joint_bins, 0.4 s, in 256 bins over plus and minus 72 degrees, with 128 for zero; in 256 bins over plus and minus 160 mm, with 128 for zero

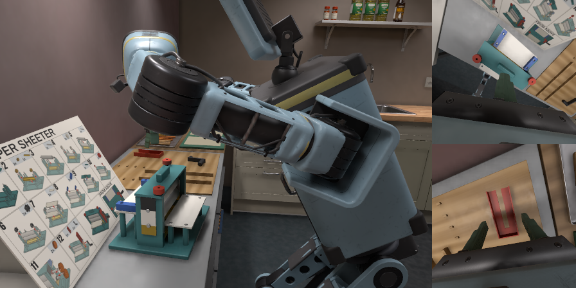R joints 130 50 -121 53 -71 65 6, 643 -529 72, 20 -2 -98, -12 -99 -1, 73. L joints 139 29 -86 103 -69 100 -86, 453 104 269, 0 0 -100, 31 -95 0, 0. Torso joints 377. Base. Camera 256 834 471, 5 -96 -27, -100 -6 3

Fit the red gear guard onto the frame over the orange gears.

123 126 129 125 129 125 126 169 128 128 128 128 128 128 128 0 128 128 128 128
